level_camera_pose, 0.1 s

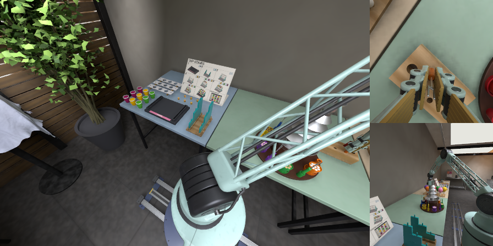R 912 590 367, 0 100 0, -100 0 1, 11. Base. Camera 1443, 0 73 68, 100 0 0
R728648342500600500400500501011 B500500500

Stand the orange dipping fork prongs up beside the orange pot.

R728645342500600500400500501000
